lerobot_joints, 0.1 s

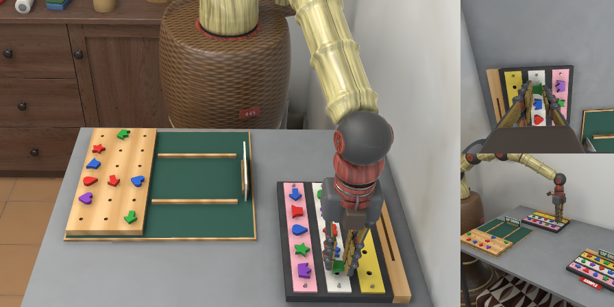R joints 6 54 15 46 0 64 15, 828 -84 62, -1 0 -100, -36 -93 0, 21. Torso joints 268. Base. Camera 1393 -511 871, -72 28 -64, 35 94 1
{"j1.pos": 6.1, "j2.pos": 54.3, "j3.pos": 15.3, "j4.pos": 46.2, "j5.pos": 0.0, "j6.pos": 64.1, "j7.pos": 14.9, "grip.pos": 16, "t1.pos": 267.8, "forward.pos": 0.0, "left.pos": 0.0, "turn_left.pos": 0.0}

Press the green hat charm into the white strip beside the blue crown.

{"j1.pos": 6.1, "j2.pos": 54.6, "j3.pos": 15.5, "j4.pos": 46.2, "j5.pos": 0.0, "j6.pos": 63.6, "j7.pos": 14.9, "grip.pos": 10, "t1.pos": 267.8, "forward.pos": 0.0, "left.pos": 0.0, "turn_left.pos": 0.0}
